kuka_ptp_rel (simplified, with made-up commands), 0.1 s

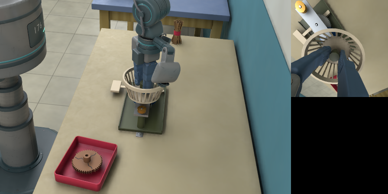R joints 26 54 89 0 36 116, 583 -267 118, 1 0 -100, 61 -79 1, 25. Torso joints 256. Camera 656 -1173 771, -7 80 -60, 99 12 5

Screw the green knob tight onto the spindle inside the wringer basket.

PTP_REL {A1 -0.06, A2 -0.06, A3 0.13, A4 -0.08, A5 -0.09, A6 0.27}
GRIP(38.6)
